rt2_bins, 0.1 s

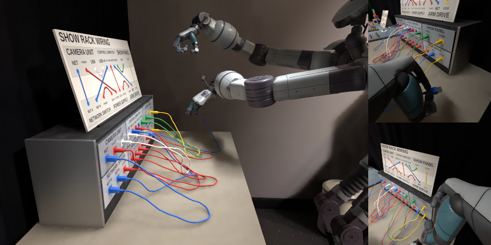R 865 -239 1275, -15 45 -88, 94 35 1, 21, tips 24 29 133, 25 87 135, 8 54 93. L 844 -234 939, 45 -19 -87, -38 -92 0, 3, tips 25 -41 133, 27 -71 136, 9 -57 77. Base. Camera 741 1169 1275, 10 -96 -26, -100 -10 -1

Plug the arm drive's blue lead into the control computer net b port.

0 128 128 128 128 128 128 210 128 128 128 128 128 128 128 128 128 129 139 138 128 128 128 255 128 128 128 128 128 128 128 128 128 128 128 128
